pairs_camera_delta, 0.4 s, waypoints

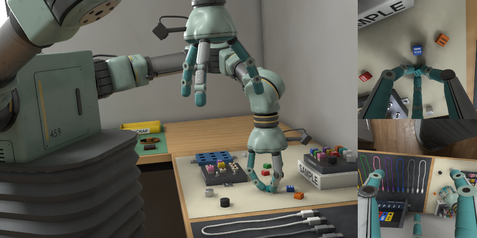R 65 -49 729, 8 98 18, 36 -20 91, 142, tips 0 -82 147, 71 41 147, -71 41 147. L 224 163 998, 9 98 18, 27 15 -95, 16, tips 0 16 146, 14 -8 147, -14 -8 147. Base. Camera 374, -9 -98 -18

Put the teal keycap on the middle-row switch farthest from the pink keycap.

R: position x=+0 y=+0 z=+0 rotation rx=-0.1 ry=+0.0 rz=+0.0 | L: position x=-8 y=-16 z=+11 rotation rx=-0.5 ry=-6.2 rz=-1.0 grip=-15 thumb thumb_x=+0 thumb_y=-6 thumb_z=-3 index index_x=-9 index_y=+5 index_z=-5 middle middle_x=+9 middle_y=+4 middle_z=-5 | base forward=+0 left=+0 turn_left=+0.0
